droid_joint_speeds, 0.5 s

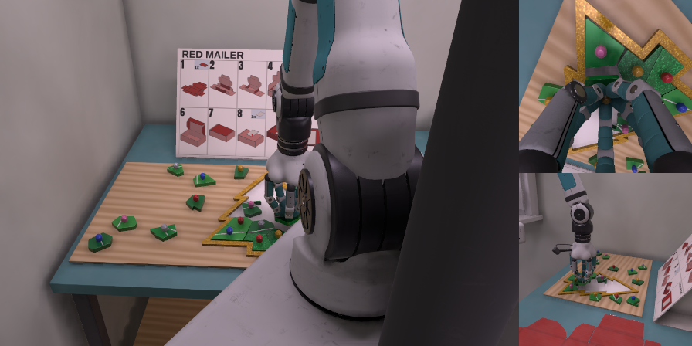R joints 46 25 133 0 22 -63, 321 -270 840, 1 0 -100, 96 28 0, 10, tips 0 -11 147, 12 -4 146, 8 11 147, -8 11 147, -12 -4 147. Torso joints 678. Base. Camera -73 354 1412, 51 -67 -55, -80 -60 0

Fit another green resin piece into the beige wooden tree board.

[0.00, 0.02, 0.00, 0.01, -0.01, -0.02, 1.00, 0.000, 0.000, 0.000, 0.000, 0.000, 0.000, 0.000, 0.000, 0.000, 0.000, 0.000, 0.000, 0.000, 0.000, 0.000, 0.000, 0.000, 0.000, 0.000]
